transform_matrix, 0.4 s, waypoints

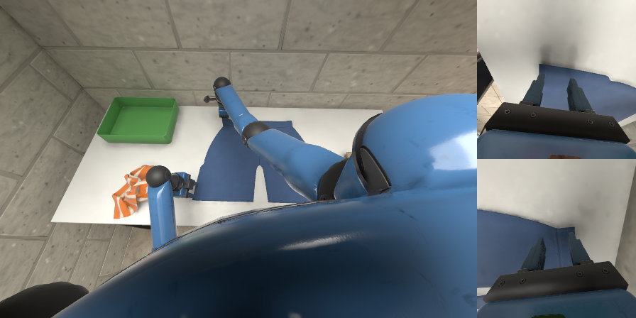R 684 -189 52, 0 0 -100, 91 -41 0, 46. L 364 83 53, -2 -28 -96, 91 -41 10, 46. Base. Head -22 63. Camera 89 -24 779, 42 -17 -89, -38 -93 0
right matrix: 0.412 0.911 -0.004 0.684 0.911 -0.412 -0.003 -0.189 -0.005 -0.003 -1.000 0.052; gripper: 0.046
left matrix: 0.420 0.908 -0.016 0.364 0.870 -0.407 -0.277 0.083 -0.258 0.102 -0.961 0.053; gripper: 0.046
base: 0.000 0.000 0.000
head: -0.385 1.099

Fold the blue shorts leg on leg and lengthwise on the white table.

right matrix: 0.582 0.813 0.000 0.690 0.813 -0.582 0.003 -0.191 0.002 -0.002 -1.000 0.018
left matrix: 0.405 0.909 -0.102 0.364 0.878 -0.418 -0.236 0.082 -0.257 0.006 -0.966 0.018
